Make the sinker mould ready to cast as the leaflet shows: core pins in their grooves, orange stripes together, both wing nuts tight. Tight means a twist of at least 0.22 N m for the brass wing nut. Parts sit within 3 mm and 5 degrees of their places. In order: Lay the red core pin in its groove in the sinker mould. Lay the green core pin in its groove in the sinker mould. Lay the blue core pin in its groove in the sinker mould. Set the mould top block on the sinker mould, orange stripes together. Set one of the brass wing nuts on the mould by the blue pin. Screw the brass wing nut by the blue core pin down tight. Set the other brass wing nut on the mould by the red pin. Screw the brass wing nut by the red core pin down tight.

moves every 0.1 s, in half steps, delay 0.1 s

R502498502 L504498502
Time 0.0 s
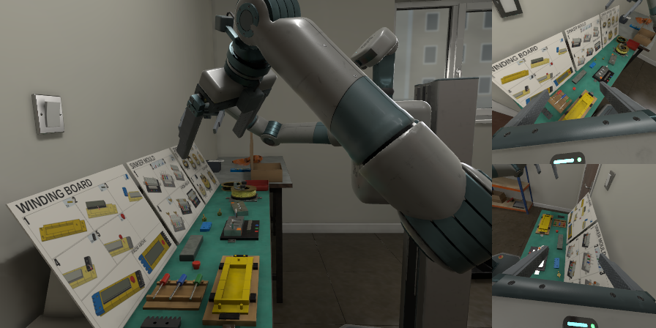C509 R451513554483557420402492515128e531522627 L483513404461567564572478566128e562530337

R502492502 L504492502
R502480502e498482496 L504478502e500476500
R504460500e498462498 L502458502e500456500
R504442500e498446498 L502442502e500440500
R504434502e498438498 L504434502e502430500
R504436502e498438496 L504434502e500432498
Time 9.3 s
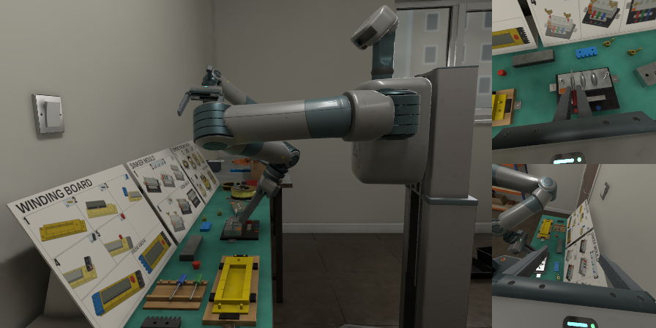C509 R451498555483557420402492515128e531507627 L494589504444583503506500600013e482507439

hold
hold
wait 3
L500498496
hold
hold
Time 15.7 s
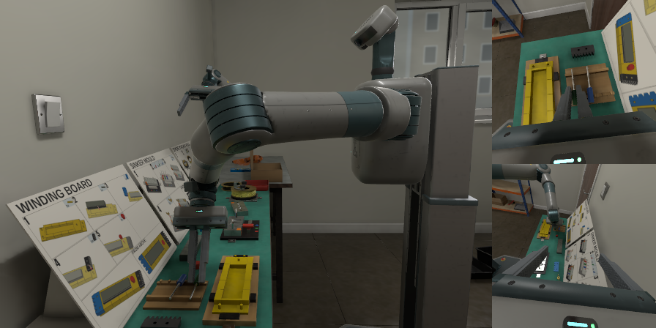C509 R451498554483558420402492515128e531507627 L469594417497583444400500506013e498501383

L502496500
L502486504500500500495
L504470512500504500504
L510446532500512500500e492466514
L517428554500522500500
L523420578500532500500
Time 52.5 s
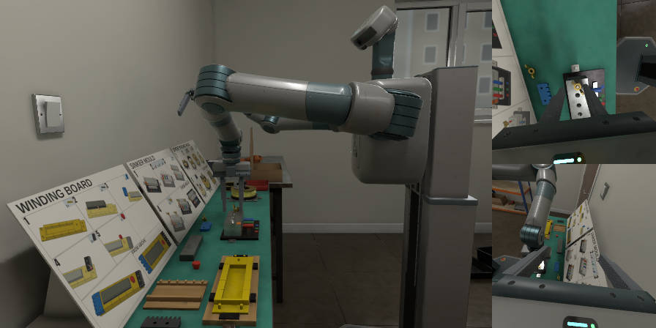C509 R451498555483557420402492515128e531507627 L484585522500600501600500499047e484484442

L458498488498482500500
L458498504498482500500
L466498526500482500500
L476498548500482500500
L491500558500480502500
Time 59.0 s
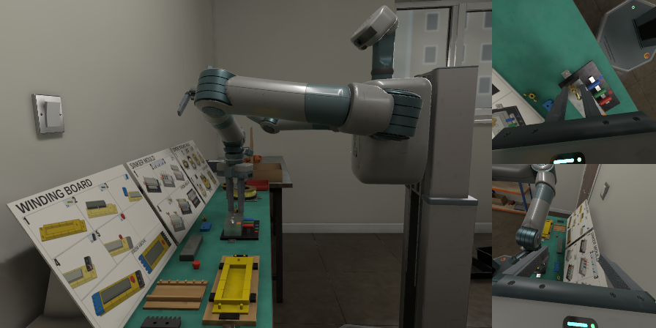C509 R451498555483557420402492515128e531507627 L488586526500600500585500448032e484486448

L502480498
L496462500502496500500e504476498
L484444506500488500500
L462444514500470500492
L434456529500446500500
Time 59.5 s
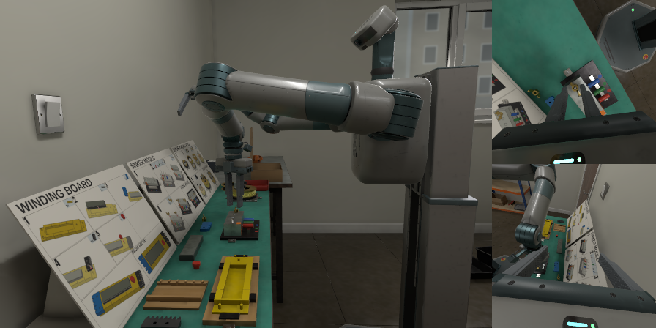C509 R451498555483557420402492515128e531507627 L485579527500600500588500453024e485481448

L410476539500426500500
L392490545500414500500
L392506545500414500500
L400524541500422502500
L418548535502438502500
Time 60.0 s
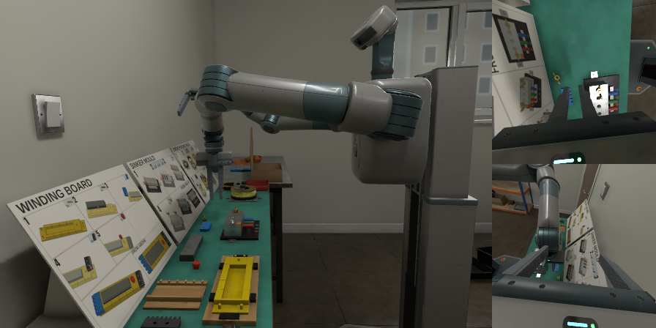C509 R451499555483557420402492515128e531507627 L466578536501600499600499506024e485484457

L436572527502458504500
L458580516502474502500
L476570508
L488546502500494502500
hold
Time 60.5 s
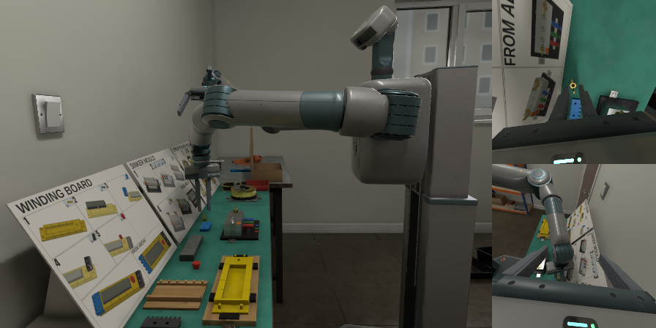C509 R451499555483557420402492515128e531507627 L456591540501600500596499526024e485495465

hold
L502500498
hold
hold
L502512498
L502524498
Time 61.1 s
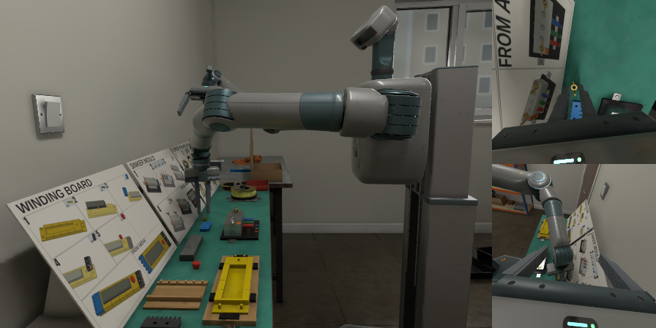C509 R451498555483557420402492515128e531507627 L456592540500600500596500527024e485496465

L502534498500502500500
L502534496
L502526496
L502516496
hold
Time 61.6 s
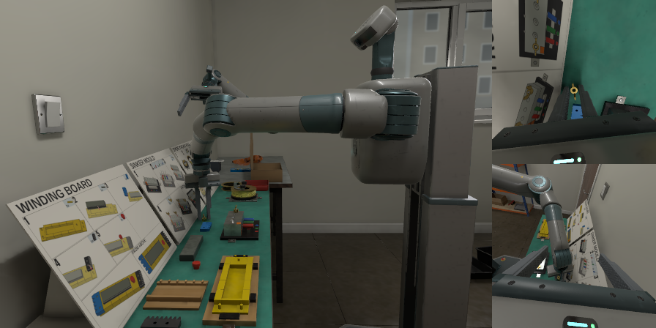C509 R451498555483557420402492515128e531507627 L456599540500600500597500526024e486500466

hold
hold
L502498498502500500485
hold
hold
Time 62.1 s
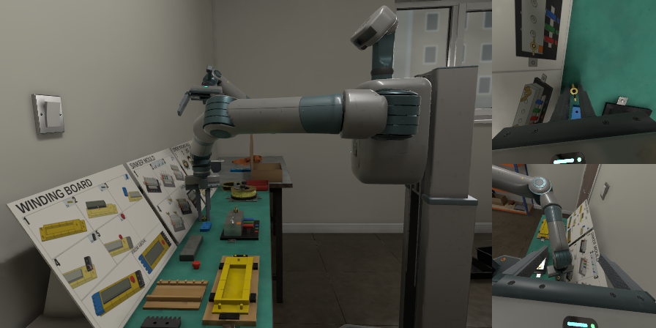C509 R451498555483557420402492515128e531507627 L456599540500600500597500526017e485500465

hold
Re496498496 L502490496e502492506
L506476494e500484500
L514454482500502502500
L528428462
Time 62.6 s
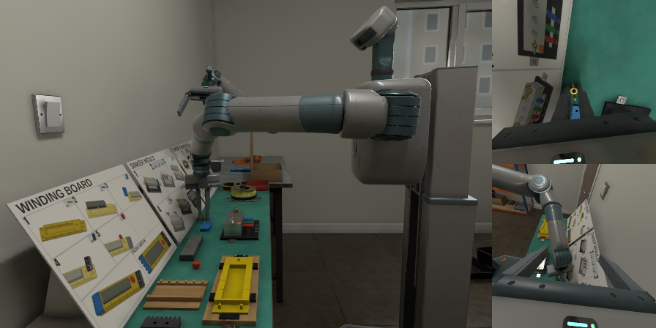C509 R451498555483557420402492515128e531507627 L457597539500600500597500526017e485497464

L541414442500504500500
L553406425
L563420413498504498500
L571442401498506498500
L579468391498506498500e505452396
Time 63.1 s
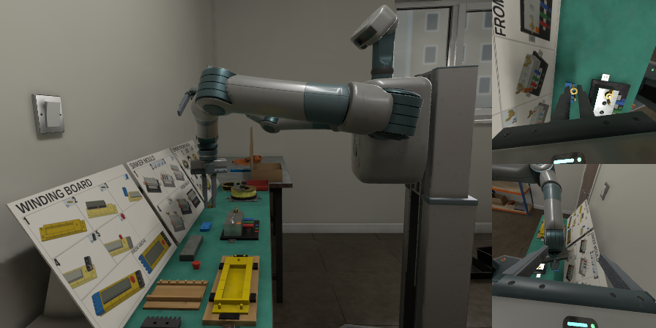C509 R451498555483557420402492515128e531507627 L467581525499600500597501523017e484482447

L583486383500508498500e507466394
L585498383e511472396
L583504385500506498500
L571510403
L551514429
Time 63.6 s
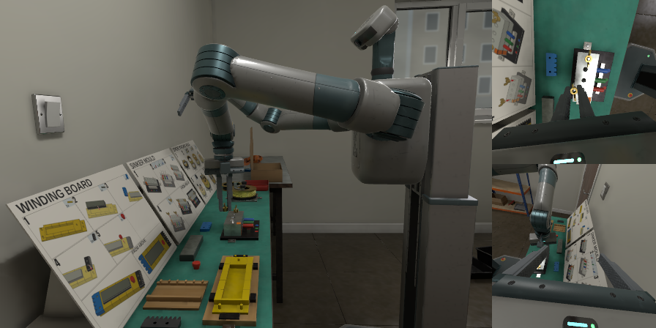C509 R451498555483557420402492515128e531507627 L482580503499600501598501519017e487475425

L532514460
hold
L506504494
hold
hold
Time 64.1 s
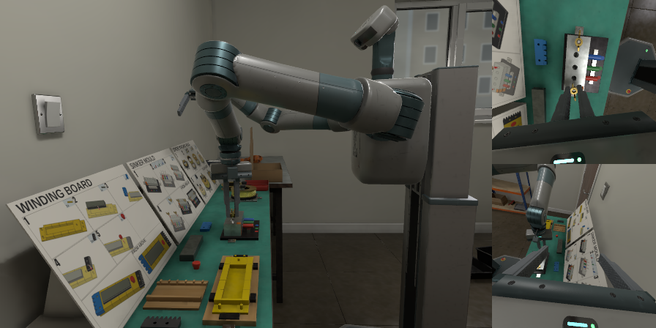C509 R451498555483557420402492515128e531507627 L486582498500600500598500519017e487476422

hold
L502502498
L502506498
L502512498
L502516498
L502518498
L502516498500506500500
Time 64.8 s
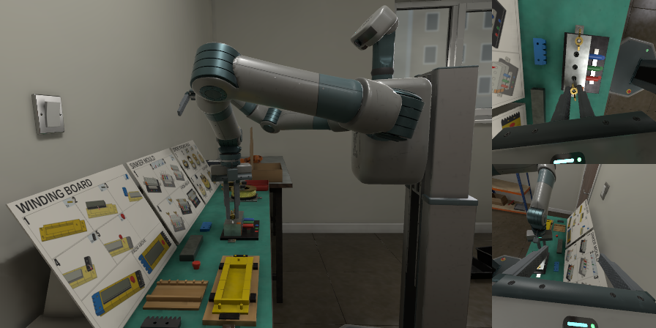C509 R451498555483557420402492515128e531507627 L486584498500600500598500519017e487478422

L502512498500538500500
L502506498500576500500e498508504
L502502498500608500500
L502502498500620500500
L502502498500624500500
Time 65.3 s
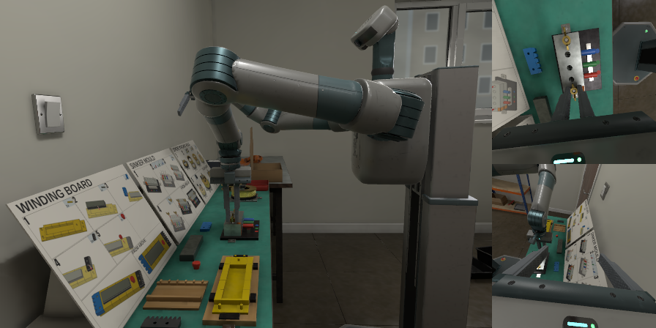C509 R451498555483557420402492515128e531507627 L486586498500600500598500478017e486479422

L502502498500618500500e496514500
L502502498500588500500
hold
hold
hold
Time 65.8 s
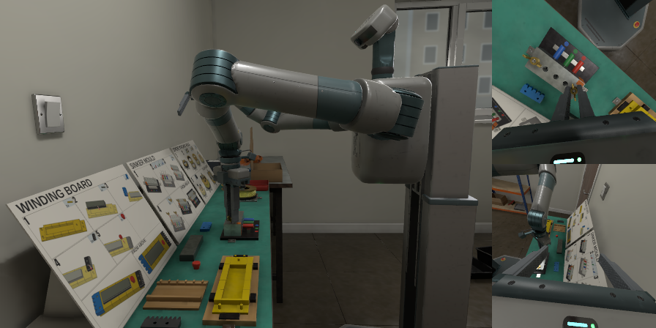C509 R451498555483557420402492515128e531507627 L486586498500600500566500425017e486480421

hold
hold
L502502498500500500530
hold
hold
hold
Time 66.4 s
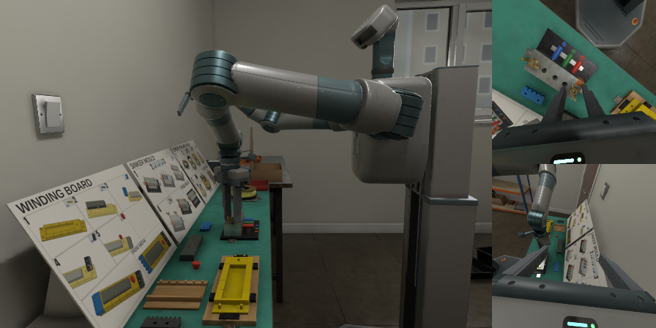C509 R451499555483557420402492515128e531507627 L486586498500600500565500424047e486481422

L492496498
L476494496
L462492494500498500500
L456494492500492500500
L456496500500486500500
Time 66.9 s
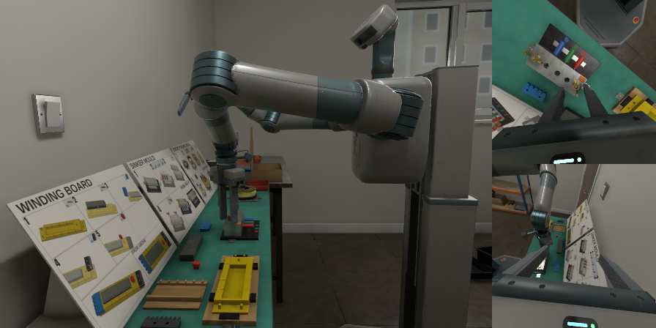C509 R451498555483557420402492515128e531507627 L481585497500600500566500425047e486481421

L458498512500482500500
L466498526500482502500
L478498534500482502500e494502538
L498498542500482502500e494500544
L523498552500482500500e495498552
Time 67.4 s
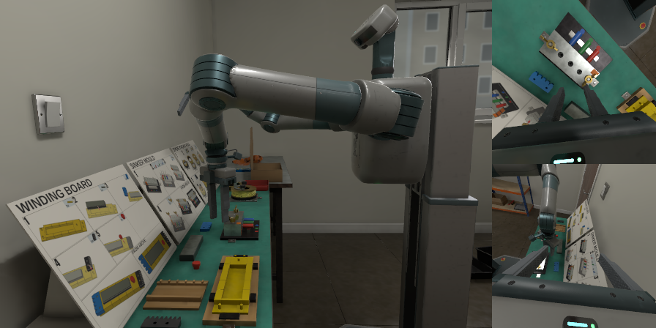C509 R451499555483558420402492515128e531507627 L475585502500600499575500434047e485482425

L538498548500482500500e494500548
L544498538502482500500e496498538
L546498516502482500500
L544498492502482500500
L538498472500482500500
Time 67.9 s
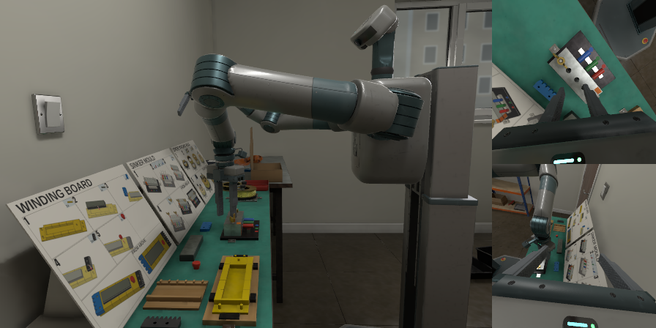C509 R451498555483557420402492515128e531507627 L482585508500600500583500444047e485480431

L528498460500482500500
L509500448500480500500
L489500434500482500500
L473500432500482500500
L463498442500482500500
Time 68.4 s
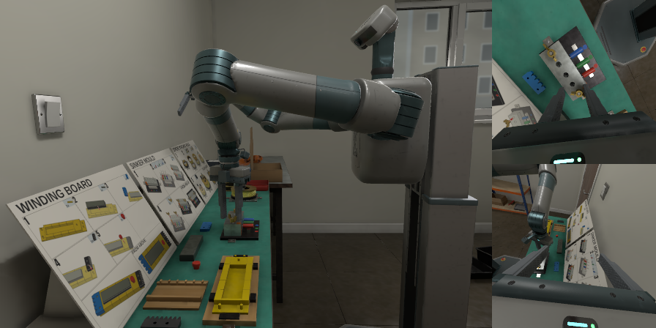C509 R451498555483557420402492515128e531507627 L484585498499600500589501455047e486480422

L458498464500482500500e506500476
L454498488500482500500e500504500
L456498508498482500500
L464498522498482500500
L480498538500482500500
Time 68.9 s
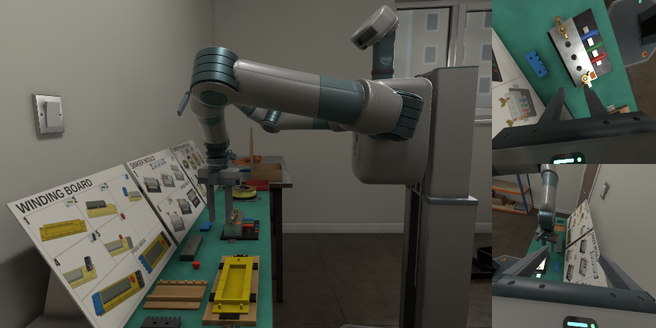C509 R451498555483557420402492515128e531507627 L475585495500600500594500467048e486480420

L501498554500482502500
L517498560500482502500
L527498552500482502500
L536498534502482500500
L544498510502482500500
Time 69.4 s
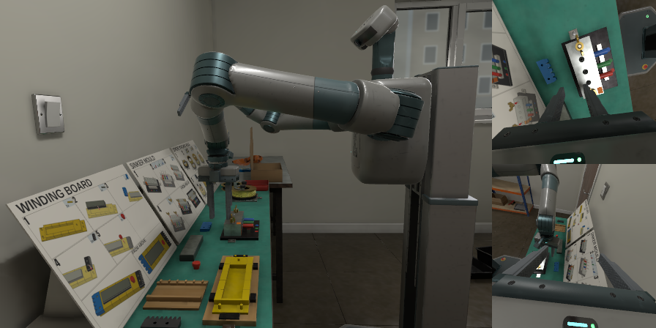C509 R451499555483557420402492515128e531507627 L477585505500600499598500479047e485480429

L546498490502482500500
L542498474500480500500e504488484
L530498456500480500500e506492466
L515498436500480498500e509492446
L499498426500482498500
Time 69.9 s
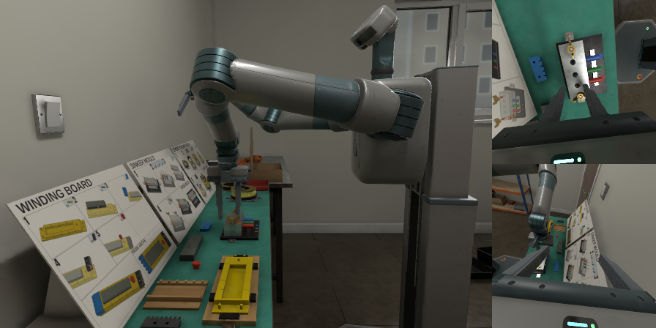C509 R451498555483557420402492515128e531507627 L484585501499600500600501492047e486478425

L487500430500482498500
L475500448500482500500
L464500468498482500500
L458498490498482500500
L460498506498482500500
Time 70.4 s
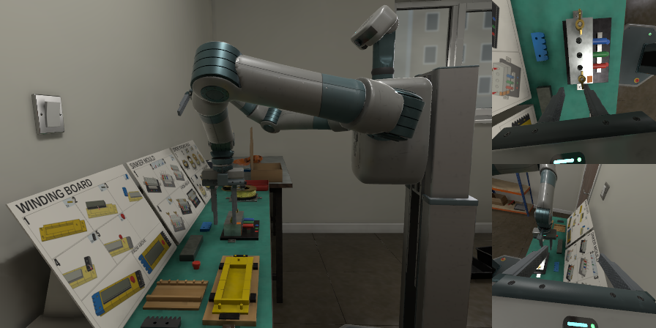C509 R451498555483557420402492515128e531507627 L479585491500600500600500505048e488478416

L468498528500482500500
L477498550500482502500
L489498560500482502500
L503498556500482502500
L520498544502482502500e494498544
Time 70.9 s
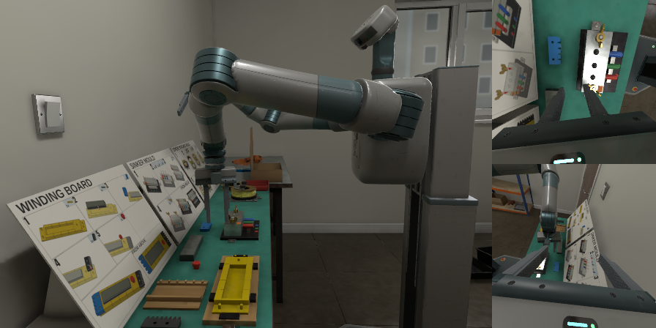C509 R451498555483558420402492515128e531507627 L474585499500600499598500518047e486479424

L536498526502482502500e498492528
L546496508502482500500e502486512
L548496492502482500500e502492498
L544498470500482500500e506490476
L539498446500482500500
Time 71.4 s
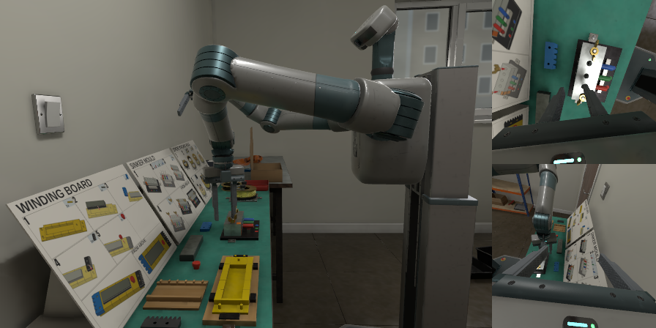C509 R451498555483557420402492515128e531507627 L481585501499600500595501530047e486476426

L529500432500482500500
L517498432500482498500
L497498442500482498500
L478498456500482498500
L464500472498482500500
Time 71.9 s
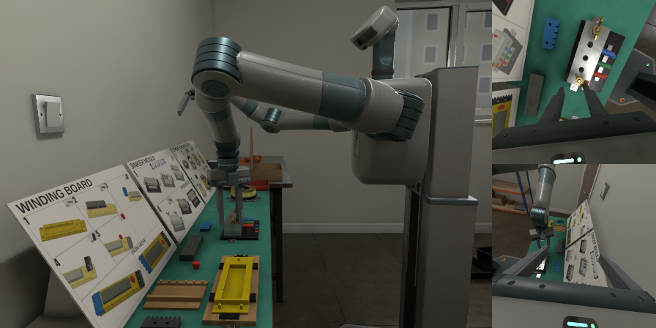C509 R451498555483557420402492515128e531507627 L484585489500600500591500542048e489476415

L460500488498482500500
L458500510500482500500
L458498536500480500500
L467498550500480500500
L481498554500482502500e487504560
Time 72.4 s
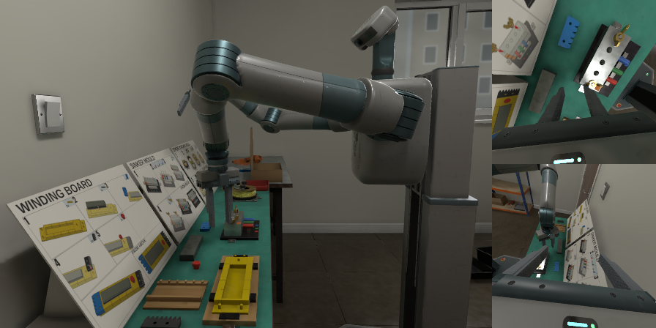C509 R451498554483558420402492515128e531507627 L475585492501600500584500554047e487477418

L502498548500482502500e491498550
L524498538500482502500e494494540
L538498524500482502500e496496528
L546498512502482500500e500494512
L552498491502482500500
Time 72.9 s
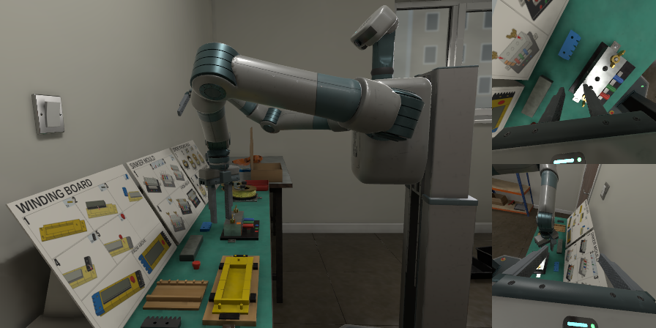C509 R451498555483557420402492515128e531507627 L478586499500600499577501564047e486476426

L558498467502482500500
L551498447500482500500
L537498438500482500500
L522500458500484500500
L514500494
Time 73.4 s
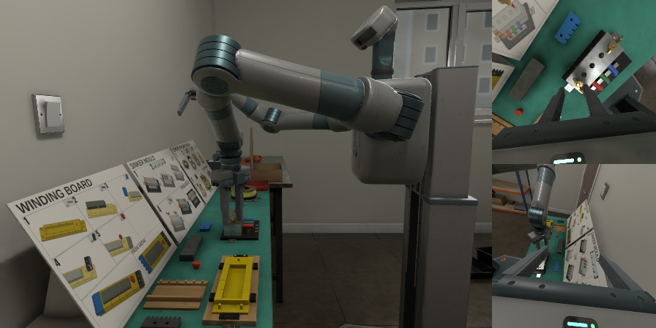C509 R451498555483557420402492515128e531507627 L487585491499600500568500573047e488474418

L508504528
L494504546
L488504542
L490502526
hold
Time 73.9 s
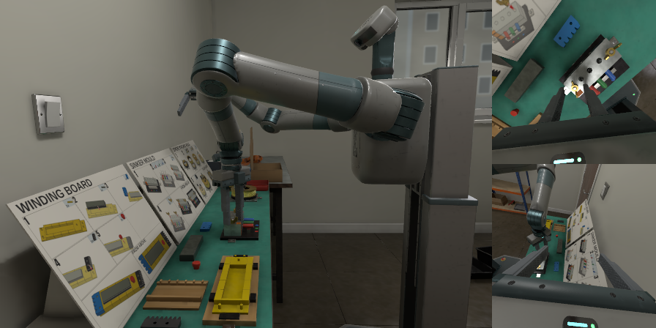C509 R451499555483557420402492515128e531507627 L486586497500600500567500575047e487475424

hold
L500498500
hold
L500498500500500500462
hold
hold
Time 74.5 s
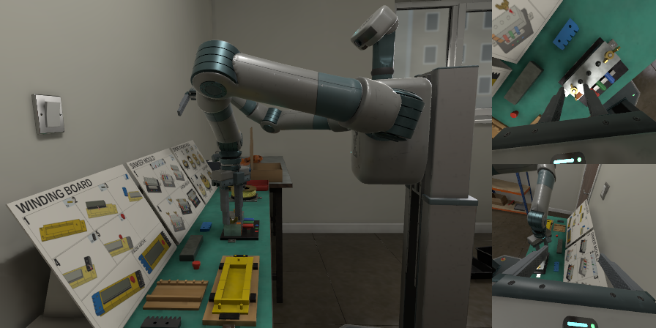C509 R451498555483557420402492515128e531507627 L486586498500600500567500575047e487475425

hold
hold
hold
L502498498500506500500
L502498498500542500500e498504502
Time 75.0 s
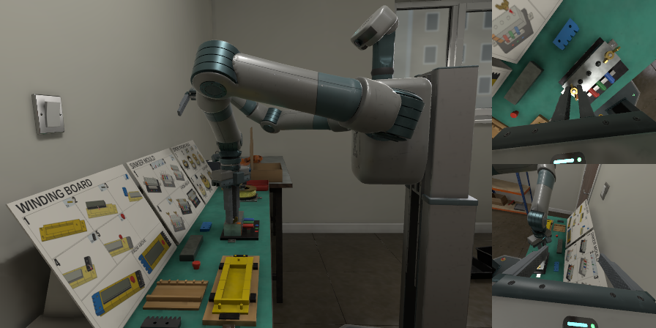C509 R451498555483557420402492515128e531507627 L486586498500600500567500574017e487475425

L502498498500584500500
L502498498500614500500e498508498
L502498498500622500500
L502498498500618500500
L502498498500610500500e498512496
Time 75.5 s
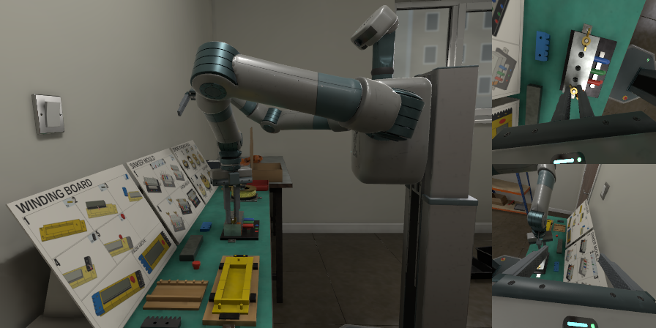C509 R451498555483557420402492515128e531507627 L486586498500600500599500515016e487476424

L502498498500602500500
L502498498500590500500
L502498498500576500500
L502498498500560500500e498508500
L502498500500540500500
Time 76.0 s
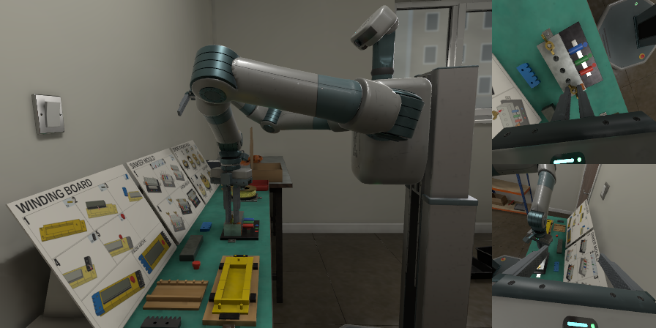C509 R451498555483557420402492515128e531507627 L486586498499600500590500456017e486478423

hold
hold
hold
hold
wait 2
L502498498500504500515
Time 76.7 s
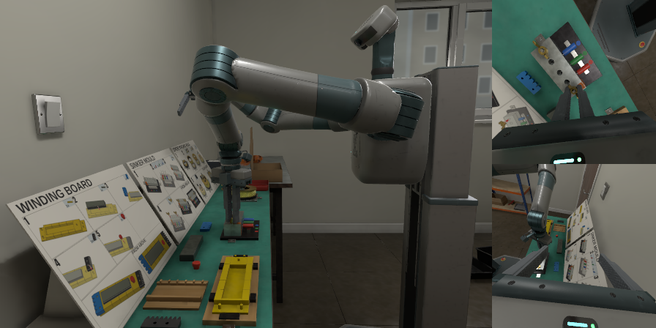C509 R451498555483557420402492515128e531507627 L486586498499600500586500448017e486478423

hold
hold
hold
L502492498
L502476498
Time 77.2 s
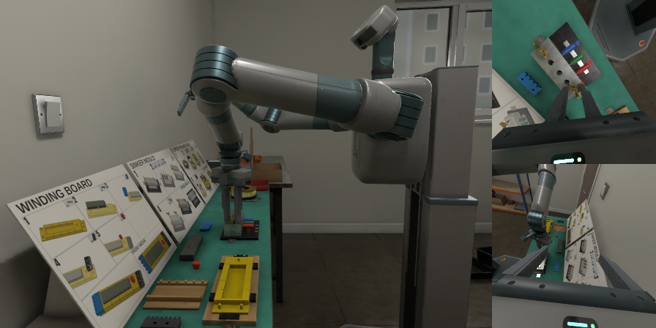C509 R451498555483557420402492515128e531507627 L486586498500600500585500447032e486478423

L502458498504500504540
L504440498508500514540e516456476
L506432498514500524540e522446466
L508430496518500534500
L508432494522500540500
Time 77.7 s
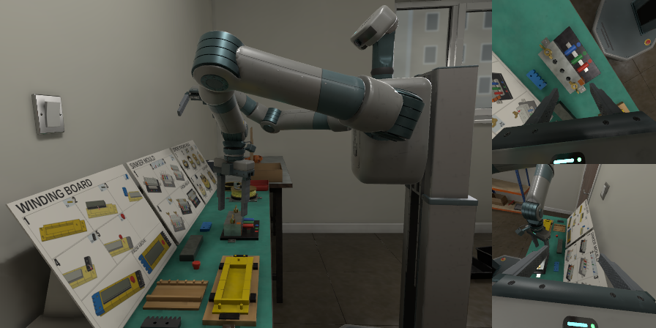C509 R451498555483557420402492515128e531507627 L486576497489599506584513447080e490469418

L510432496524500542500
L508432496524500544500
L510432496524500544500
L508438496522500540500
L508448498520500534500e508500472
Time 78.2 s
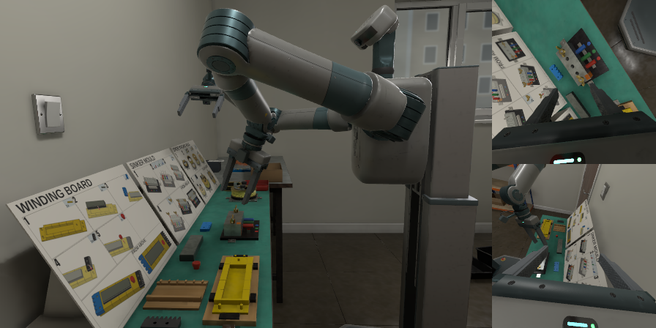C509 R451498555483557420402492515128e531507627 L488562497460589522575546452080e494464409

L504462498514500524500e506500486
hold
hold
L502496500
L502498500
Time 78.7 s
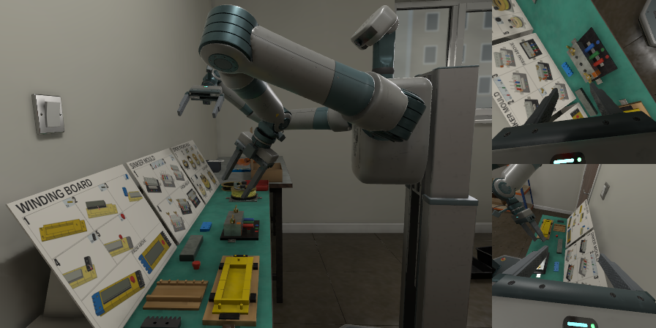C509 R451498555483557420402492515128e531507627 L488558496451583527570556456080e495464407

hold
hold
hold
hold
hold
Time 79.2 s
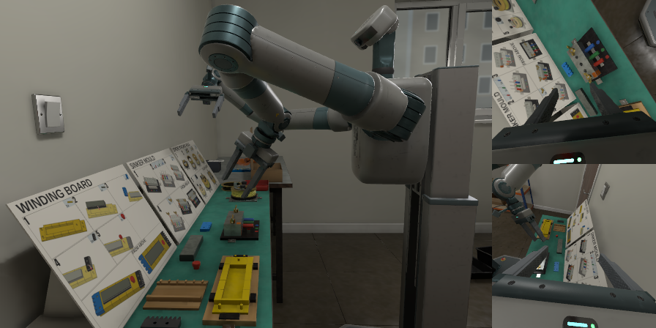C509 R451498555483557420402492515128e531507627 L488558497451583527570556455080e495464407

hold
hold
hold
hold
hold
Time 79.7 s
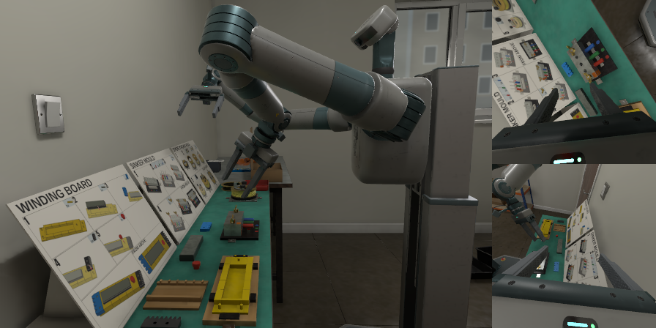C509 R451498555483557420402492515128e531507627 L488558497451583527570556455080e495464407

done
